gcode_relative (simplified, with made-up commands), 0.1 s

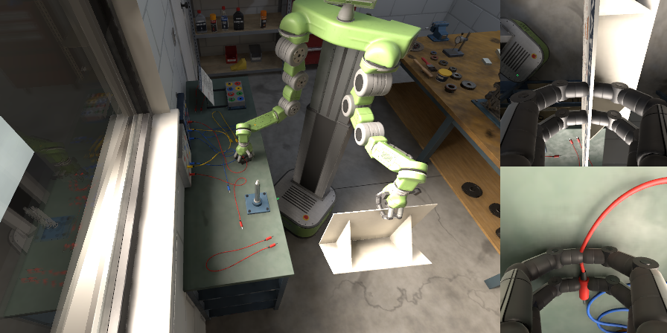R 344 -274 -5, 0 0 -100, 93 -37 0, 0, tips 19 -5 127, 18 4 128, -18 10 128, -18 -11 128. L 366 493 285, 0 1 -100, 70 72 1, 0, tips 18 13 129, 18 -2 128, -18 -2 129, -18 13 130. Base. Camera 1126 437 1250, -48 -41 -78, -64 77 -1

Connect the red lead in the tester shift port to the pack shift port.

G4 P0
